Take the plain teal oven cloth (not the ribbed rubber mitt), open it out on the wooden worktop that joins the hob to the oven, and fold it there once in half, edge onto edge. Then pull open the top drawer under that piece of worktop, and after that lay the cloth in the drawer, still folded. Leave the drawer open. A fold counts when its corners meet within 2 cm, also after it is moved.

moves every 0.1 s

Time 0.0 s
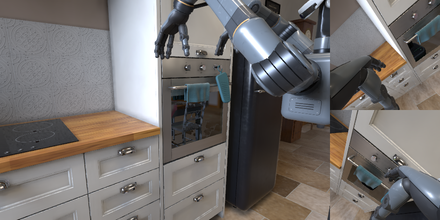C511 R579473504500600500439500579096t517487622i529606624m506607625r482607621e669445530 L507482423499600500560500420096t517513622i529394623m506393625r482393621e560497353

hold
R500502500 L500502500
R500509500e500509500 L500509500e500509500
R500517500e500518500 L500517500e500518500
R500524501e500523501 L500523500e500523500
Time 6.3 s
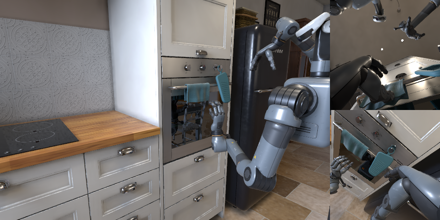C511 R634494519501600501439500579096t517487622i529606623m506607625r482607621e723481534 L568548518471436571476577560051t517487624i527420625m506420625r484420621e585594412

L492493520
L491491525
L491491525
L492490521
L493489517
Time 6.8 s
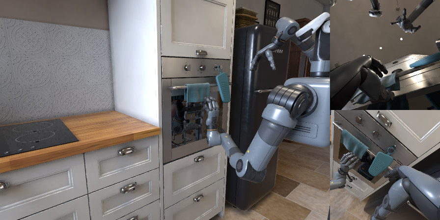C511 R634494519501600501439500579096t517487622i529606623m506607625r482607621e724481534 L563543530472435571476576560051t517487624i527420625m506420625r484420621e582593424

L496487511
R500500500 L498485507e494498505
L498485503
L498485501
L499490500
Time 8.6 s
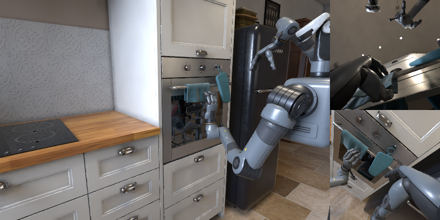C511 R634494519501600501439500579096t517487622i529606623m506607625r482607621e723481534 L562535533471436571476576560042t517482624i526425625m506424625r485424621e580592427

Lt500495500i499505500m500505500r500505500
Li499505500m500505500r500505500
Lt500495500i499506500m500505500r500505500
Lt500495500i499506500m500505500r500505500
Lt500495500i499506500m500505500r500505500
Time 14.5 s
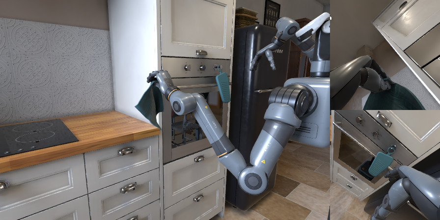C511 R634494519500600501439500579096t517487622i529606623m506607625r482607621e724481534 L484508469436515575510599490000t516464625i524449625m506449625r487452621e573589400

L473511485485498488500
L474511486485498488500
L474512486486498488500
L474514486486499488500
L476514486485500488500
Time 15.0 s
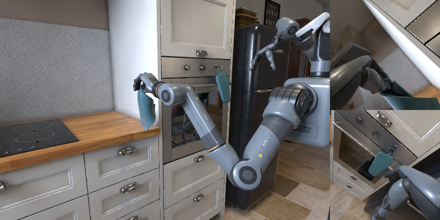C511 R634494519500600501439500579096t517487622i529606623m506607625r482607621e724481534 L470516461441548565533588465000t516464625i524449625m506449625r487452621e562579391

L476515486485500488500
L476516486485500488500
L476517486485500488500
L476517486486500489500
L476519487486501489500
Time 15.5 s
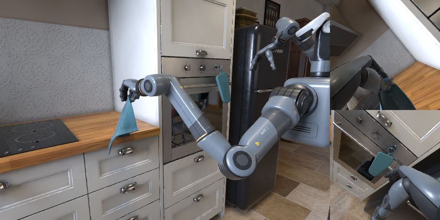C511 R634494519500600501439500579096t517487622i529606623m506607625r482607621e724481534 L457526452455575549550566444000t516464625i524450625m506449625r487452621e552565382

L476521487486502488500
L476522488485502488500
L476523488485502488500
L477525487486503489500
L478527486486503489500
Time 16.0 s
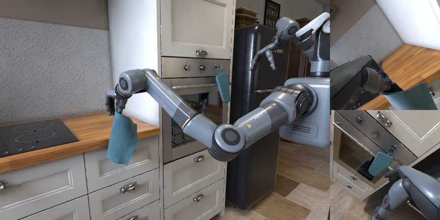C511 R634494519500600501439500579096t517487622i529606623m506607625r482607621e724481534 L445540444476593528559537428000t516465625i524450625m506449625r487452621e542549382

L479528485486503488500
L480528485486503489500
L483526485486503490500
L490516490491502494500
L497505496497500498500
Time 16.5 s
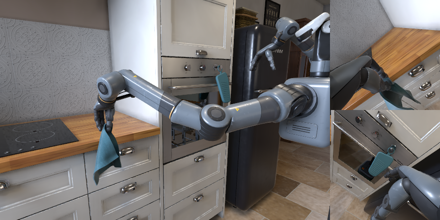C511 R634494519501600501439500579096t517487622i529606623m506607625r482607621e724481534 L438552436494599508560510420000t516465625i524450625m506449625r487452621e535536391

hold
hold
L500500500
hold
hold
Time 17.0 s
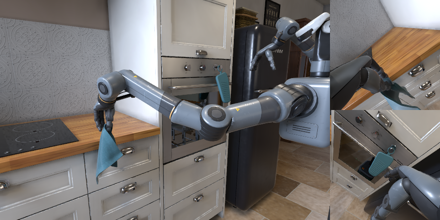C511 R634494519501600501439500579096t517487622i529606623m506607625r482607621e723481534 L438552436494599508560511421000t516465625i524450625m506449625r487452621e535536391

hold
hold
hold
hold
hold
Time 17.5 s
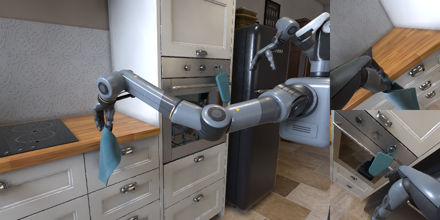C511 R634494519501600501439500579096t517487622i529606623m506607625r482607621e723481534 L438552436493599508560511421000t516465625i524450625m506449625r487452621e535536391

hold
hold
hold
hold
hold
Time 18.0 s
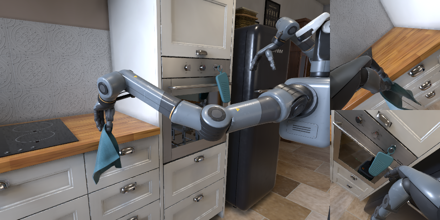C511 R634494519501600501439500579096t517487622i529606623m506607625r482607621e723481534 L438552436493599508560511421000t516465625i524450625m506449625r487452621e535536391

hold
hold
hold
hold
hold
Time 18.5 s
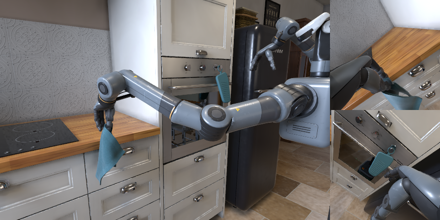C511 R634494519501600501439500579096t517487622i529606623m506607625r482607621e723481534 L438552436493599508560511421000t516465625i524450625m506449625r487452621e535536391

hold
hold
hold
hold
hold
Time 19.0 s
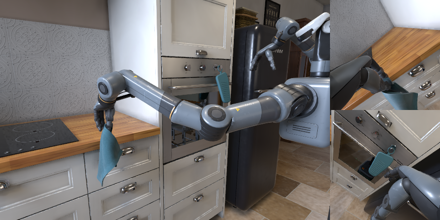C511 R634494519501600501439500579096t517487622i529606623m506607625r482607621e723481534 L438552436493599508560511421000t516465625i524450625m506449625r487452621e535536391

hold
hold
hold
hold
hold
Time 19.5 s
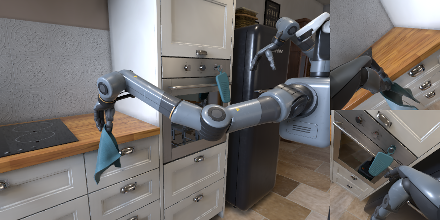C511 R634494519501600501439500579096t517487622i529606623m506607625r482607621e723481534 L438552436493599508560511421000t516465625i524450625m506449625r487452621e535536391

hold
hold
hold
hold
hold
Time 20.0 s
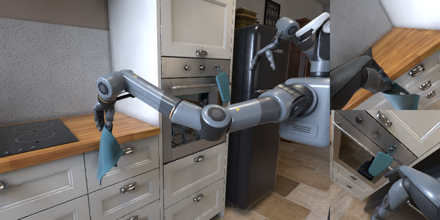C511 R634494519501600501439500579096t517487622i529606623m506607625r482607621e723481534 L438552436493599508560511421000t516465625i524450625m506449625r487452621e535536391

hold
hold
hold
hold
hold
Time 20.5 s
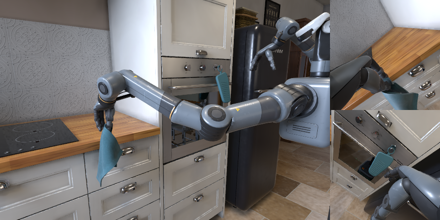C511 R634494519501600501439500579096t517487622i529606623m506607625r482607621e723481534 L438552436493599508560511421000t516465625i524450625m506449625r487452621e535536391

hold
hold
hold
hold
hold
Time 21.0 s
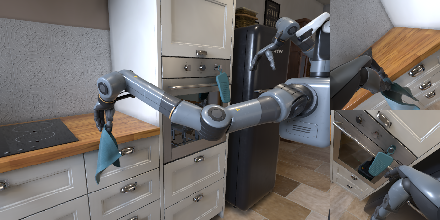C511 R634494519501600501439500579096t517487622i529606623m506607625r482607621e723481534 L438552436493599508560511421000t516465625i524450625m506449625r487452621e535536391

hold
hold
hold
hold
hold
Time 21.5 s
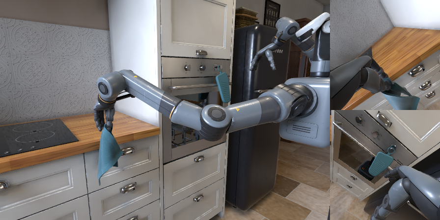C511 R634494519501600501439500579096t517487622i529606623m506607625r482607621e723481534 L438552436493599508560511421000t516465625i524450625m506449625r487452621e535536391

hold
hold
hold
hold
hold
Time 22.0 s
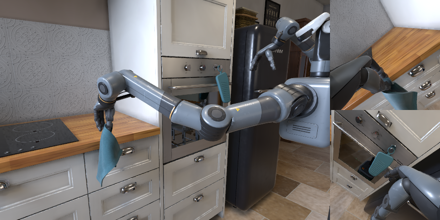C511 R634494519501600501439500579096t517487622i529606623m506607625r482607621e723481534 L438552436493599508560511421000t516465625i524450625m506449625r487452621e535536391

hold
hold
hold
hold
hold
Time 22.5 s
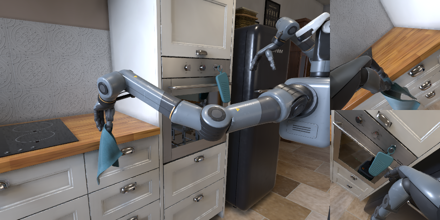C511 R634494519501600501439500579096t517487622i529606623m506607625r482607621e723481534 L438552436493599508560511421000t516465625i524450625m506449625r487452621e535536391

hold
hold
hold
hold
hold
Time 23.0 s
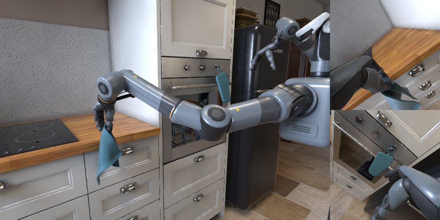C511 R634494519501600501439500579096t517487622i529606623m506607625r482607621e723481534 L438552436493599508560511421000t516465625i524450625m506449625r487452621e535536391

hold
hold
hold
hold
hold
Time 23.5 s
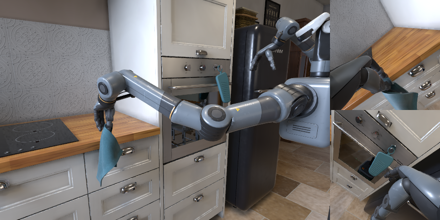C511 R634494519501600501439500579096t517487622i529606623m506607625r482607621e723481534 L438552436493599508560511421000t516465625i524450625m506449625r487452621e535536391

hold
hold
L493507512502500502500
L486514524505500504500
L484517530507500504500
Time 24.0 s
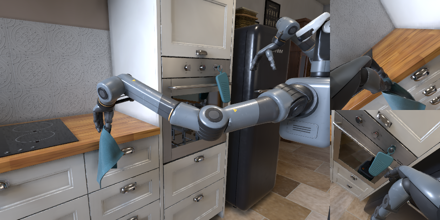C511 R634494519500600501439500579096t517487622i529606623m506607625r482607621e723481534 L434556442490599513560516421000t516465625i524450625m506449625r487452621e534537395

L485517530506500504500
L489514531505499504500
L495511533504499504500
L502507536502500502500
L507504538499500500500
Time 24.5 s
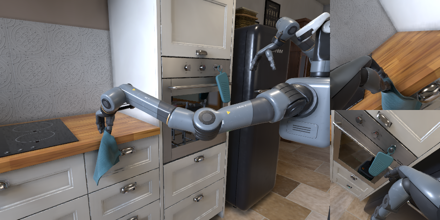C511 R634494519501600501439500579096t517487622i529606623m506607625r482607621e723481534 L431562460485597519559524423000t516465625i524450625m506449625r487452621e533541405

L511502540498500499500
L513502541498500498500
L514501540499502499500
L514501541500504500500
L514501540501505501500
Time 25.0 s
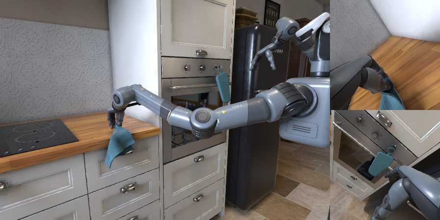C511 R634494519501600501439500579096t517487622i529606623m506607625r482607621e723481534 L437563482487598518556522420000t516465625i524450625m506449625r487452621e533543414

L514500540502505501500
L514500538502505501500
L513500536503506502500
L512500534505506503500
L512500533506506503500
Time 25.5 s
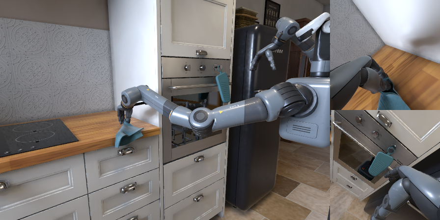C511 R634494519501600501439500579096t517487622i529606623m506607625r482607621e723481534 L444563502486596525547528416000t516465625i524450625m506449625r487452621e533544423

L511499532507506503500
L511499530507507503500
L511499530507507503500
L510498528506506503500
L506499517504503502500
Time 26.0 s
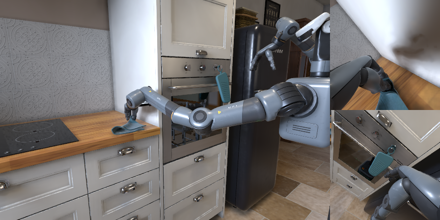C511 R634494519501600501439500579096t517487622i529606623m506607625r482607621e723481534 L449563518485592537535540415000t516464625i524450625m506449625r487452621e535546431

L503500506
hold
hold
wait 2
L500499501t502484495i500506498m500501499r500498500
L500498501t501496498i500495501m500492500r499489501
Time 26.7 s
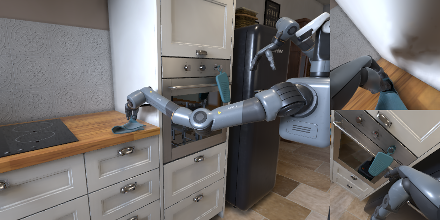C511 R634494519501600501439500579096t517487622i529606623m506607625r482607621e723481534 L449563519484591538535541416000t516464625i524450625m506449625r487452621e536546431

L500496501t501509499i502484501m500482501r498480500
L500495501t501514499i502480500m500484500r498479500
L500493501t501516499i502480499m500486500
L501490500t500509499i501489498r499493499
L502487496498500499500
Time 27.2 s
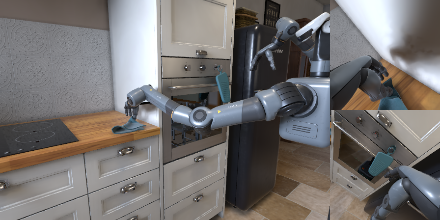C511 R634494519501600501439500579096t517487622i529606623m506607625r482607621e723481534 L449560520484591538535541416033t517478624i526428625m506429625r485429621e535545432

L504485490496499498500
L507485481492497496500
L510487473489496495500
L512488469487496494500
L512488469487496494500
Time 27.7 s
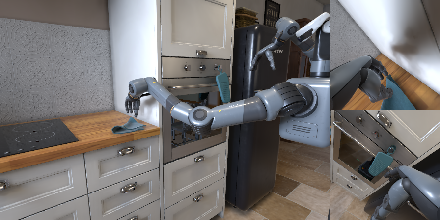C511 R634494519501600501439500579096t517487622i529606623m506607625r482607621e723481534 L454552508490597523542525413035t517479623i526428624m506428625r485428621e533543425

L512487469487495494500
L512488471487496494500
L507493481491498496500
L503498494497499498500
L500500500
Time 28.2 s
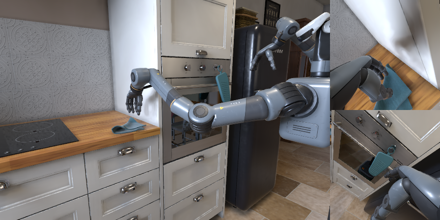C511 R634494519501600501439500579096t517487622i529606623m506607625r482607621e723481534 L459548496497600506549507413035t517479623i526428624m506428625r485428621e532540420

hold
L501501500500499500500t500499501i500501501m500501500r500501500
L506510501499493500500t500497500i500500501
L510520502499487499500t501493499i500503500m500503499
L511525503499486499500t500499500i500501500m500500499
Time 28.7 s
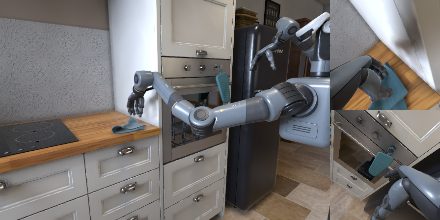C511 R634494519501600501439500579096t517487622i529606623m506607625r482607621e723481534 L461552497497600505558506418031t517476623i526428625m506429625r485429621e533544418

L509523502499488499500
L507521502499492499500m500499500
L504518502500495500500t500502500
L502515501500497500500
L501512500
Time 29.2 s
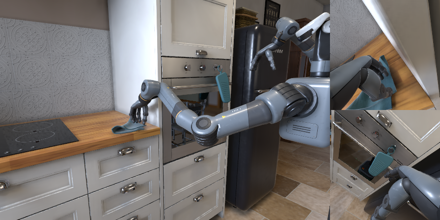C511 R634494519501600501439500579096t517487622i529606623m506607625r482607621e723481534 L464563498497600504569505427032t517477624i526429625m506429624r485429621e535550415

L500510500
L500509500
L500506500
Lm500499501
L500504500
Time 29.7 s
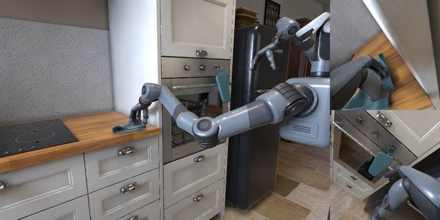C511 R634494519500600501439500579096t517487622i529606623m506607625r482607621e723481534 L464566498496600504569506427032t517477623i526429625m506429624r485429621e536552414

hold
Lt500498501i500504500m500502501r500502500
Lt500495500i499506500m500504500r500504500
Lm500505500
Lt500494500i499506500m500505500r500504500
Lt500495500i499506500m500505500r500504500
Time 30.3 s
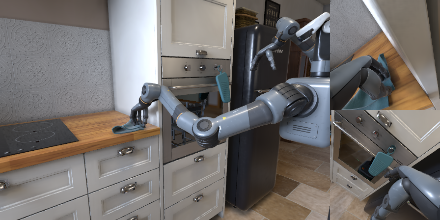C511 R634494519500600501439500579096t517487622i529606623m506607625r482607621e723481534 L464566498496600504569506427022t516473624i525435625m506434625r486433621e536552414

L500504499i499507500m500505500r500504500
Lt500495500i499507499m500505500r500504500
Lt500495500i499508499m500505500r500504500
Lt500494499i499507499m500505500r500504500
Lt500494500m500505501r500504500
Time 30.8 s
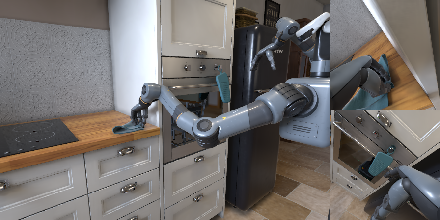C511 R634494519500600501439500579096t517487622i529606623m506607625r482607621e724481534 L464566498496600504569506427008t516467624i524444625m506441624r486439621e536552414

Lt500494500i499505500r500504500
Li499505500m500505500r500504500
Lt500492499i499506499m500501499r500504500
Lt501495499m500502500r500505500
Lt501491497i500506498m500503499r501509500
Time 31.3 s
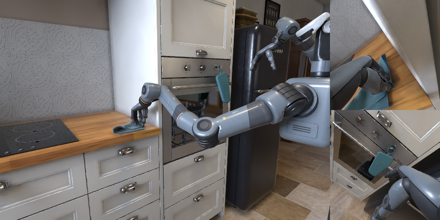C511 R634494519500600501439500579096t517487622i529606623m506607625r482607621e723481534 L464565498496600504569506427004t516465625i524446626m506443625r487445621e536552414

Lt501487496i499508497m500504499
Lt502485495i499509497m500505498
hold
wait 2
Lm500503499
L497499498500501500500
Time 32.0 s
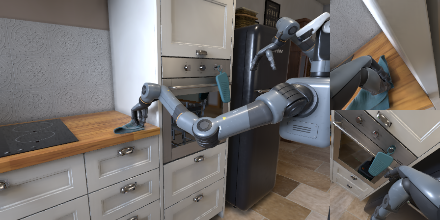C511 R634494519500600501439500579096t517487622i529606623m506607625r482607621e723481534 L464565498496600504569506427001t516464624i524447626m506445624r487452621e536552414

L491490497501503501500
L487482496501504501500
L486476496502505501500
L489480496502504501500
L495490498
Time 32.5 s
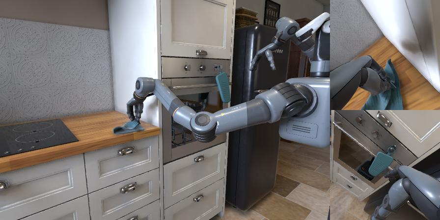C511 R634494519501600501439500579096t517487622i529606623m506607625r482607621e723481534 L458557496495600507563508423000t516463624i524447626m506446624r487452621e534546416

hold
hold
L500500500
hold
L494494501501498502500
L483485503503496504500
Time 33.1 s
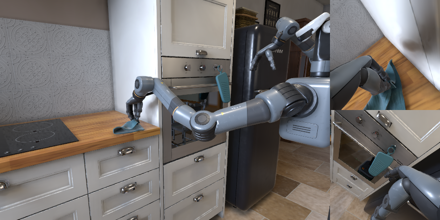C511 R634494519501600501439500579096t517487622i529606623m506607625r482607621e723481534 L457556496494600507564510424000t516463624i524447626m506446624r487452621e533546417

L474479505505494505500
L472480505506493505500
L472486506507492506500
L471494506507489508500
L472502506508486509500
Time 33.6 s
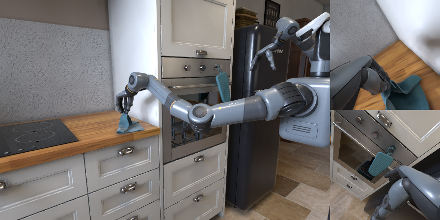C511 R634494519500600501439500579096t517487622i529606623m506607625r482607621e723481534 L442547499482597516572525435000t516463624i524447626m506445624r487452621e532541424

L473509506508485510500t502487496
L474514506507484510500
L475516505506483510500
L477518505505483510500
L480519505505484510500
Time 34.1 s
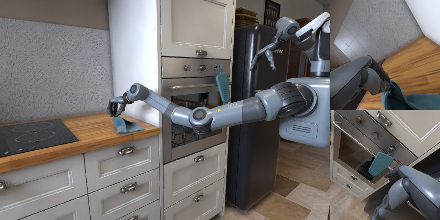C511 R634494519501600501439500579096t517487622i529606623m506607625r482607621e723481534 L427553502460590519581544461000t516462624i524447626m506445625r487452621e535545430

L482519506504486510500
L485519505503488508500
L490515504502492506500
L496508502
hold
